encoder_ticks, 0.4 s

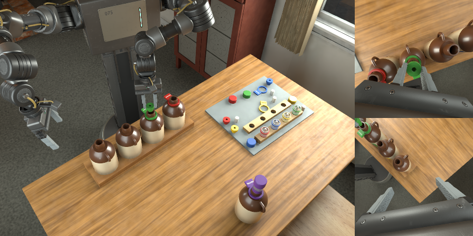R joints 127 39 -132 73 -70 42 -132, 602 -394 389, 6 25 -97, 97 -26 0, 110. L joints 108 -1 -107 105 -69 1 0, 478 -16 246, 20 -6 -98, -28 -96 0, 35. Torso joints 760. Base. Camera 1370 -266 1234, -60 26 -76, 39 92 0
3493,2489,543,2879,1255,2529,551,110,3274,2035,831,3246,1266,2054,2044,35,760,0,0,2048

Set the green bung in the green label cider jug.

3493,2489,543,2879,1255,2529,551,110,3265,2033,825,3242,1269,2045,2042,29,760,0,0,2048
